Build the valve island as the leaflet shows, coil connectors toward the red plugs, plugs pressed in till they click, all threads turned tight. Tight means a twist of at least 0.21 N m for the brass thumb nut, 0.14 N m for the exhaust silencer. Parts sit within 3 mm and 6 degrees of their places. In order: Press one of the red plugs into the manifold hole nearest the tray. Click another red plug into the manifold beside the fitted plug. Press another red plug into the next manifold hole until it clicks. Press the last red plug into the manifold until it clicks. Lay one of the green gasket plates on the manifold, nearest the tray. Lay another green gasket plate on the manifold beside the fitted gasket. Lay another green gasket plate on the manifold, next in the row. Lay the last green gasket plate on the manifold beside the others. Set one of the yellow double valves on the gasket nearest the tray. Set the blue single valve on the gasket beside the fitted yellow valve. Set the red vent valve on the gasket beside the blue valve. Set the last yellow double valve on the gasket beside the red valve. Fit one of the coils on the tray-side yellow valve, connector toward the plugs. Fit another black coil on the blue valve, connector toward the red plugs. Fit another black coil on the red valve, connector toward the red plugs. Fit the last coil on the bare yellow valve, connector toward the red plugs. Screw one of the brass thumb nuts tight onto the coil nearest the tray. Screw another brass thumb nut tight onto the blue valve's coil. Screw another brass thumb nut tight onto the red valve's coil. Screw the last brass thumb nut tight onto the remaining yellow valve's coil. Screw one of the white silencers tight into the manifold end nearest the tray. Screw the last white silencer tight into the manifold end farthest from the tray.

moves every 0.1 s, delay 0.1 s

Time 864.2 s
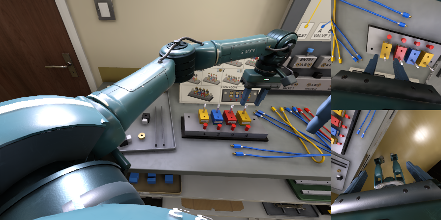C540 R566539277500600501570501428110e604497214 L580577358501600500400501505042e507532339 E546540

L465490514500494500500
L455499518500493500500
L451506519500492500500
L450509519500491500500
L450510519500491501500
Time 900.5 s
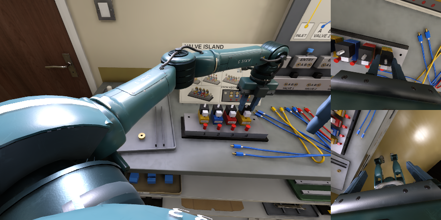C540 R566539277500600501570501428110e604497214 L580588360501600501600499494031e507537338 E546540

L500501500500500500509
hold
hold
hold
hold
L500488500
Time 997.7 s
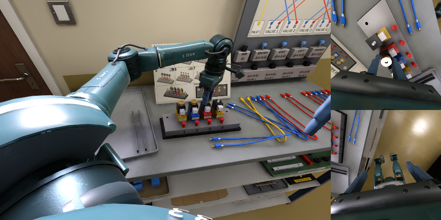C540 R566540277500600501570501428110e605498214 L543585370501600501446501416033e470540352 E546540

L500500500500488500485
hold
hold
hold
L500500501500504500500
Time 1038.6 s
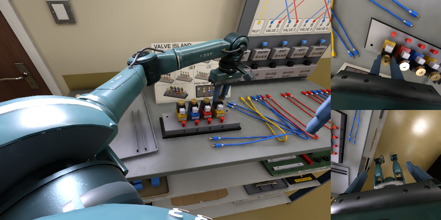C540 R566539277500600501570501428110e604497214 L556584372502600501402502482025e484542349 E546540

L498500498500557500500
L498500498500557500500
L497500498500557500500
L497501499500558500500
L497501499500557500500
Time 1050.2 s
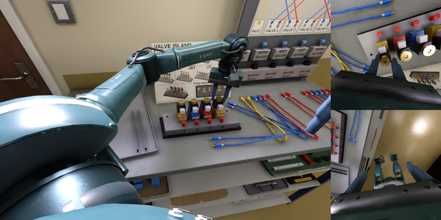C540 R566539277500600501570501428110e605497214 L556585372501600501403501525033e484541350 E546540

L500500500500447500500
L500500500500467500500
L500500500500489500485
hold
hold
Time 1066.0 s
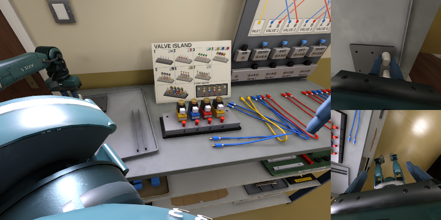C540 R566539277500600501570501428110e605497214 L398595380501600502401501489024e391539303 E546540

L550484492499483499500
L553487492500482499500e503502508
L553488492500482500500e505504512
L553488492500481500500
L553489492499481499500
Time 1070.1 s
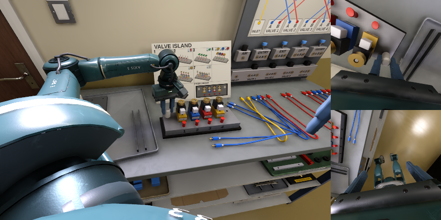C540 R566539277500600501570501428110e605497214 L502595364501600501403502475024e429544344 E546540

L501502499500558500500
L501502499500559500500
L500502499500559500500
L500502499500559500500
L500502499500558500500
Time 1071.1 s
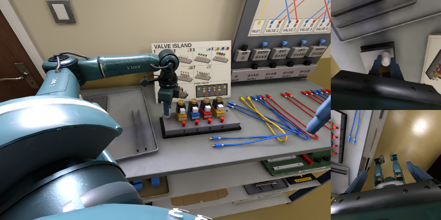C540 R566539277500600501570501428110e604497214 L502595364502600501533499594024e429543344 E546540

L500502499500559500500
L500502499500559500500
L500502499500559500500
L500502499500558500500e498497500
L500502499500559500500
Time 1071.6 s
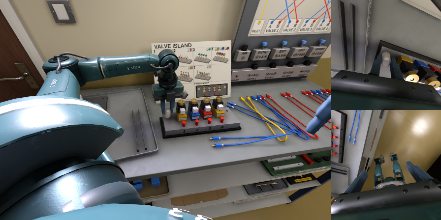C540 R566539277500600501570501428110e605497214 L502595364502600500599498515024e429543344 E546540

L500502499500558500500
L500502499500558500500
L500502500500559500500
L500502500500555500500
L500502499500534500500
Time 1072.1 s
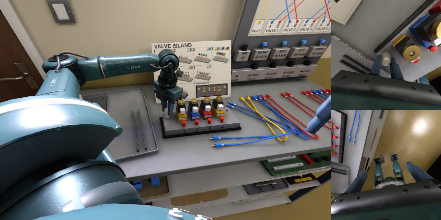C540 R566539277500600501570501428110e605497214 L502595364501600500560500420024e429543345 E546540

L500502499500513500500
hold
hold
L500502499500500500510
L500502499500500500509
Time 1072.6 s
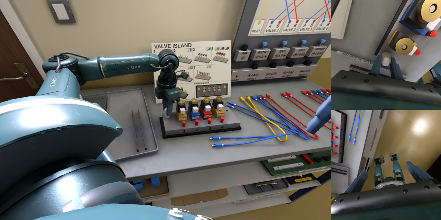C540 R566539277500600501570501428110e604497214 L502595364501600501542500409025e429543344 E546540

hold
hold
L500499501500496499500
L501500501500477499500
L501500500500457500500
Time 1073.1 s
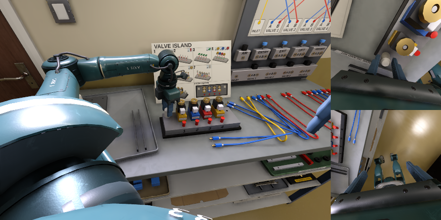C540 R566539277500600501570501428110e604497214 L502595364502600500548499412033e428543344 E546540

L500500500500447500500e501496501
L500500500500445500500
L500500500500445500500
L500500500500446500500
L500500500500446500500
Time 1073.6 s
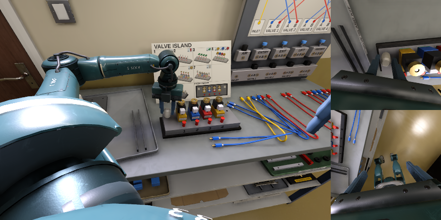C540 R566539277500600501570501428110e604497214 L502596364501600501600499492033e429542344 E546540

L500500500500445500500
L500500500500445500500
L500500500500445499500
L500500500500445499500
L500500500500445500500
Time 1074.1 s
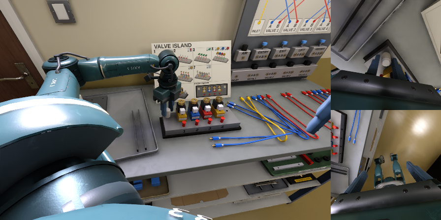C540 R566539277500600501570501428110e604497214 L502595364502600501558498582033e428543344 E546540

L500500500500445500500e501497501
L500500500500445500500
L500500500500445500500
L500500500500445500500
L500500500500445500500
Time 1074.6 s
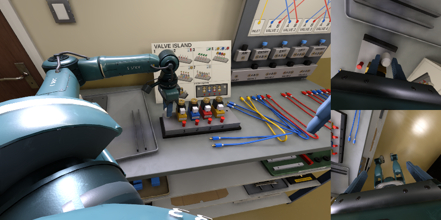C540 R566539277500600501570501428110e604497214 L502595364501600501460500591033e429543344 E546540

L500500500500445500500
L500500500500445499500
L500500500500445499500
L500500500500445500500e499498500
L500500500500445500500
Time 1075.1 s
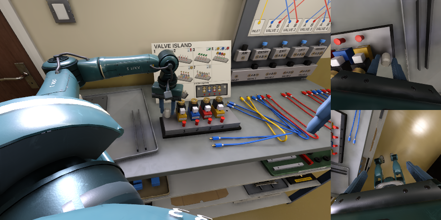C540 R566539277500600501570501428110e605497214 L502595364502600501401502512033e428543344 E546540

L500500500500445500500
L500501500499449500500
L500500500499468500500
L500500500500489500485
hold
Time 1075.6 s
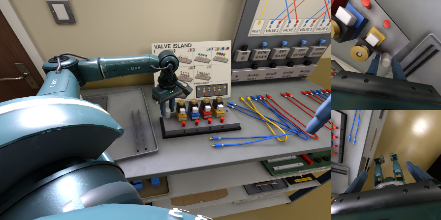C540 R566539277500600501570501428110e605497214 L502596364502600500422502437033e429543344 E546540

hold
hold
L500500500500504500500
L500500500500523500492
L500500500500544500500
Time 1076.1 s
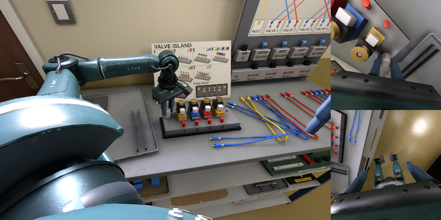C540 R566539277500600501570501428110e605497214 L502596364502600501419502442025e428543344 E546540

L500500500500553500500
L500500500500554500500e501497501
L500500500500555500500
L500500500500555500500
L500500500500555500500
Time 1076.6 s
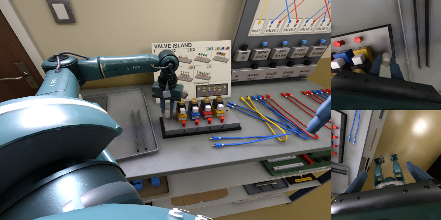C540 R566538277500600501570501428110e605497214 L502595364502600500407501537025e429543344 E546540

L500500500501555500500
L501500500501555500500
L501500500500555500500
L501500500500555500500e501497501
L501500499501555500500
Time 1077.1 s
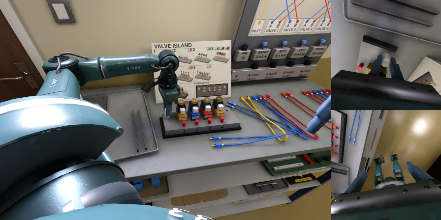C540 R566538277500600501570501428110e605497214 L502596364501600500484500599025e429543344 E546540

L501500499501555500500
L501500499500556500500
L501500499500555500500
L501500499500555500500
L501500499500555500500
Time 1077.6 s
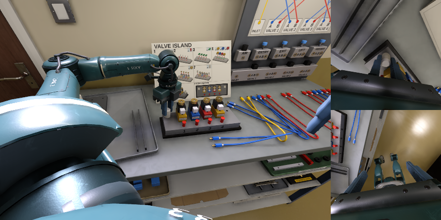C540 R566539277500600501570501428110e605497214 L502596364501600501576499565025e429543344 E546540

L501500499500555499500
L501500498500555500500
L500500498500556500500e499497500
L500500498500556500500
L500500498500555500500
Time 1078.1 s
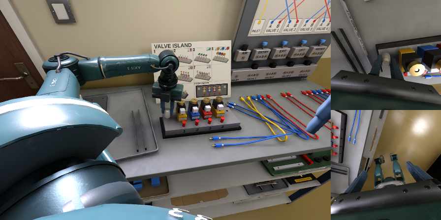C540 R566539277500600501570501428110e604497214 L502596364501600501594499467025e429543344 E546540

L500500498500555500500
L500500499500552500500
L500500499500532500500
L500500499500511500500
hold
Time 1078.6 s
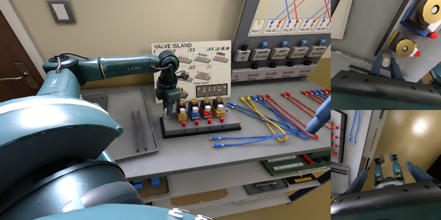C540 R566539277500600501570501428110e605497214 L503596364501600501543500409025e429543344 E546540

hold
L499500499500500500510
L499500499500500500509
hold
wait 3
L500500500500487500500
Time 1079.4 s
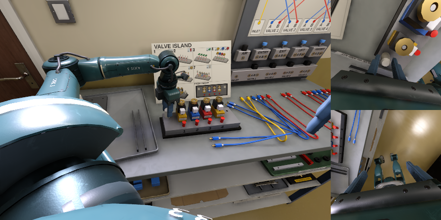C540 R566539277500600501570501428110e605497214 L502596364501600501542500409034e429543344 E546540

L500500500500466500500
L500500500500451500500
L500500500500445500500e501497501
L500500500500445500500
L500500500500445499500
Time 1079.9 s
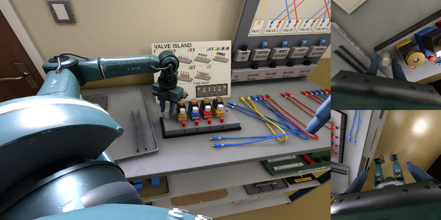C540 R566539277500600501570501428110e605497214 L502596364501600501588499453034e429543344 E546540

L500500500500445499500
L500500500500445500500
L500500500500445500500
L501500500500445500500
L500500500500445500500
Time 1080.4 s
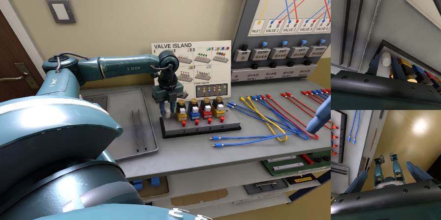C540 R566539277500600501570501428110e604497214 L502596364501600501586498551034e428543344 E546540

L500500500500445500500e498497500
L500500500500445499500
L500500500500445499500
L500500500500445500500
L500500500500445500500
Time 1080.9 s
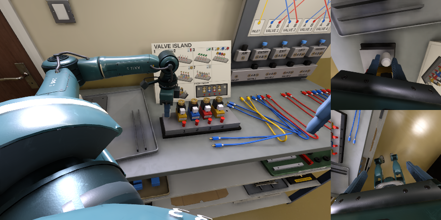C540 R566539277500600501570501428110e604497214 L502596364502600501500499600034e428543344 E546540

L500500500500445500500
L500500500500445500500
L500500500500445500500
L500500500500445500500e501497501
L500500500500445500500
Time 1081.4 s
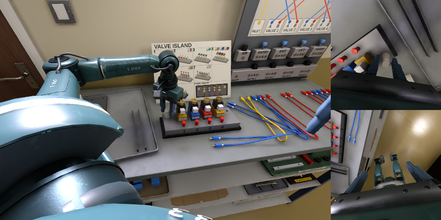C540 R566539277500600501570501428110e604497214 L502596364501600501414501551034e429543344 E546540

L500500500500445499500
L500500500500445500500
L500500500500445500500
L500500500500457500500
L500500500500480500500
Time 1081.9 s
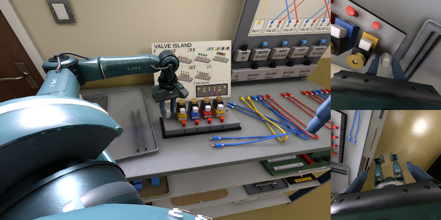C540 R566539277500600501570501428110e604497214 L502596364501600501412502452034e429543344 E546540

L500500500500495500485
hold
hold
hold
L500500500500513500500
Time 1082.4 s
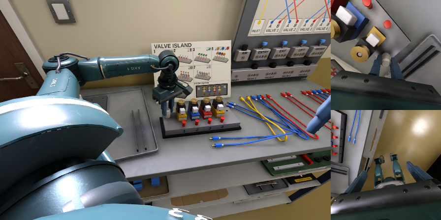C540 R566539277500600501570501428110e604497214 L502596364501600501423502437025e429543344 E546540

L500500500500535500492
L500500500500550500500
L500500500500554500500
L500500500500554500500e499497500
L500500500500555500500
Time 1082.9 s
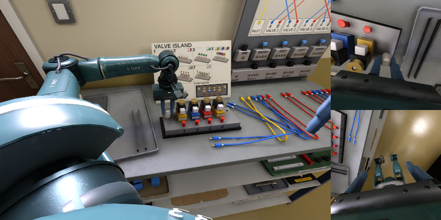C540 R566539277500600501570501428110e605497214 L502596364502600501400502496025e428543344 E546540

L500500500500555500500
L500500500500555500500
L501500500500555500500
L501500500500555500500
L501500500500555500500
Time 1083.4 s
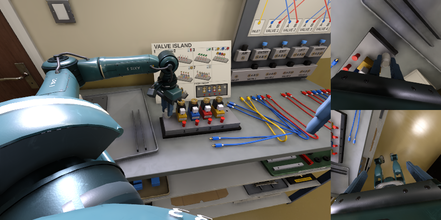C540 R566539277500600501570501428110e605497214 L502596364502600500445501584025e428543344 E546540

L501500500501555500500
L501500499501556500500e499498500
L501500499501555500500
L501500499501555500500
L501500499501555500500
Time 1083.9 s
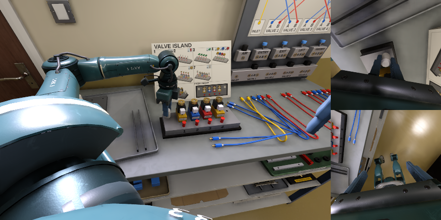C540 R566539277500600501570501428110e605497214 L502596364502600500544499590025e428543344 E546540

L501500499501555500500
L501500499501556500500
L501500498500555500500e498497500
L501500498500555500500
L500500498500556500500
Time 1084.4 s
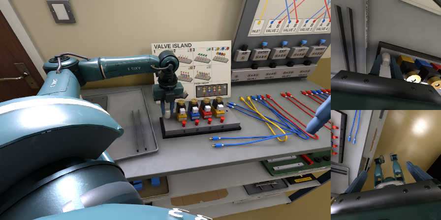C540 R566539277500600501570501428110e605497214 L502596364501600500600499509025e429543344 E546540

L500500498500556499500
L500500498500555500500
L500500498500555500500
L500500498500543500500
L499500499500521500500
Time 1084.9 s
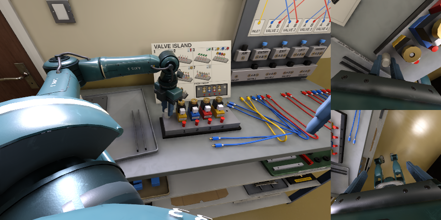C540 R566539277500600501570501428110e605497214 L503596364501600501558500418025e429543344 E546540

hold
hold
L499500499500499500510
L499500499500499500509
hold
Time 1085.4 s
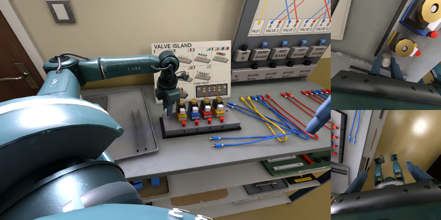C540 R566539277500600501570501428110e604497214 L502596364501600501542500409028e429543344 E546540

hold
L500501500500496500500
L500500500500477500500
L500500500500457500500
L501500500500448500500e500496501
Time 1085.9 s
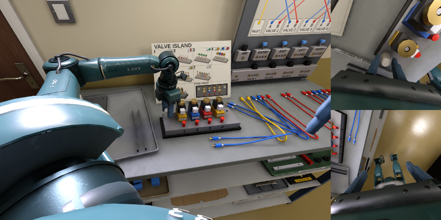C540 R566539277500600501570501428110e605497214 L502596364501600501555500416034e429543344 E546540

L501500500500446499500
L500499500500445499500
L499500500500445500500
L500500500500445500500
L500500500500445500500
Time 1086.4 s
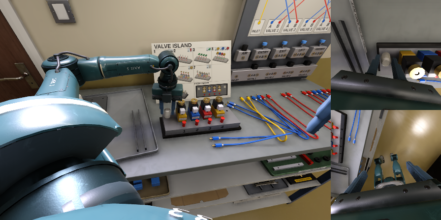C540 R566539277500600501570501428110e605497214 L502596364502600501600498502034e428543344 E546540

L500500500500445500500
L500500500500446500500
L500500500500445499500
L500500500500445499500
L500500500500446500500e501497501
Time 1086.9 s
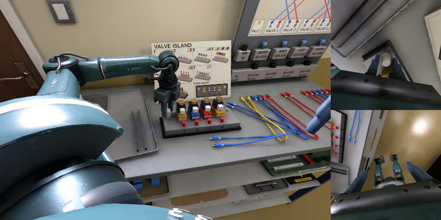C540 R566539277500600501570501428110e604497214 L502596364502600501549498587034e428543344 E546540

L500500500500445500500
L501500500500445500500
L500500500500446500500
L500500500500445500500
L500500500500445500500
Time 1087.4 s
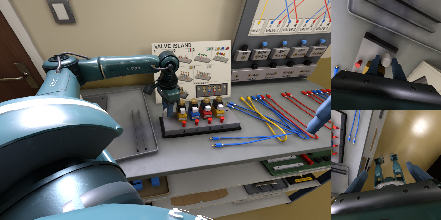C540 R566539277500600501570501428110e604497214 L503596364501600501451500587034e429543344 E546540

L500500500500446499500
L500500500500446500500
L500500500500445500500e499498500
L500500500500445500500
L500500500500445500500
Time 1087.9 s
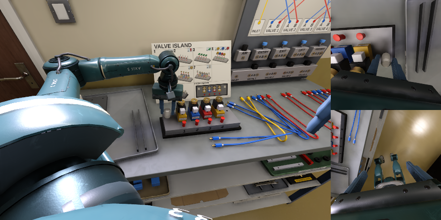C540 R566539277500600501570501428110e604497214 L503596364501600501400501503034e429543344 E546540

L500501500500449500500
L500500500500468500500
L500500500500488500485
hold
L500500500
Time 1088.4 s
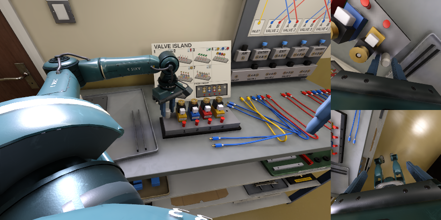C540 R566539277500600501570501428110e605497214 L502596364501600501422502438033e429544344 E546540

hold
L500500500500504500500
L500500500500523500492
L500500500500544500500
L500500500500553500500
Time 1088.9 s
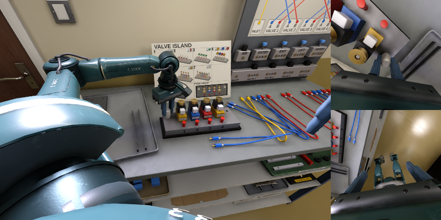C540 R566539277500600501570501428110e605497214 L502596364501600501413502450025e429544344 E546540

L500500500500554500500e498496500
L500500500500555500500
L500500500500555500500
L500500500500555500500
L500500500500555500500
